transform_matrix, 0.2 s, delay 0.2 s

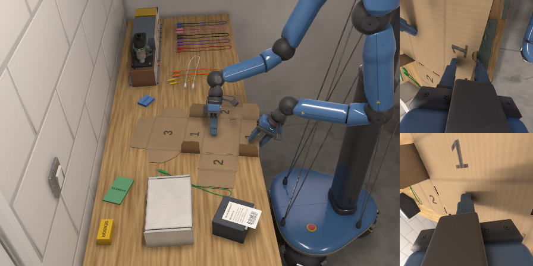R 556 33 877, 12 52 -84, -17 -83 -54, 0. L 385 104 871, 50 -11 -86, -84 18 -52, 42. Base. Camera 650 1352 2056, -2 -75 -67, -100 7 -5
right matrix: 0.979 -0.166 0.116 0.556 -0.202 -0.827 0.525 0.033 0.008 -0.537 -0.843 0.877; gripper: 0.000
left matrix: -0.206 -0.838 0.505 0.385 -0.978 0.177 -0.105 0.104 -0.001 -0.516 -0.857 0.871; gripper: 0.042
base: 0.000 0.000 0.000

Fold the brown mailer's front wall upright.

right matrix: 0.979 -0.169 0.110 0.556 -0.202 -0.831 0.519 0.033 0.004 -0.530 -0.848 0.870
left matrix: -0.207 -0.839 0.504 0.391 -0.978 0.177 -0.106 0.103 -0.001 -0.515 -0.857 0.892; gripper: 0.038
